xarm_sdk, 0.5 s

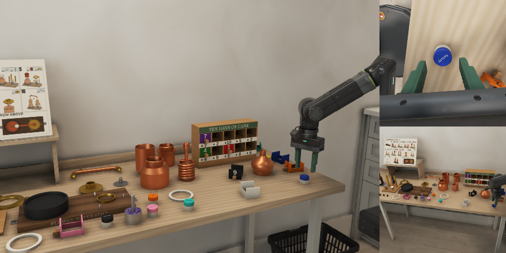R 311 259 67, 0 0 -100, 94 34 0, 51. Base. Camera -592 1153 506, 89 -40 -23, -42 -91 0
arm.set_servo_cartesian([311.0, 259.5, 67.0, 179.8, 0.1, 109.9])
arm.set_gripper_position(394)
base.move(0.0, 0.0, 0.0)

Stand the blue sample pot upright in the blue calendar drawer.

arm.set_servo_cartesian([310.8, 259.2, 30.6, 179.9, -0.2, 109.9])
arm.set_gripper_position(370)
base.move(0.0, 0.2, 0.0)
